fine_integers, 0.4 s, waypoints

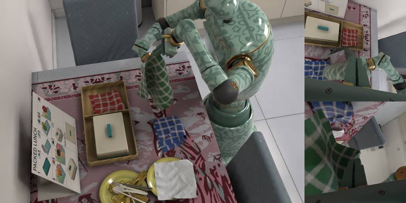R 417 73 204, -34 88 -34, -93 -37 -1, 2. L 459 128 464, 53 -30 -79, -16 -95 25, 2. Base. Camera 675 1277 1629, -10 -61 -79, -98 19 -1
41735,7350,20438,-17764,12016,12425,188,45914,12760,46377,27190,-1204,8323,187,0,0,0

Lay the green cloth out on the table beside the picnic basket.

42017,6686,21038,-17863,12306,12204,191,46111,12723,46177,27364,-533,8256,0,4,-16,2
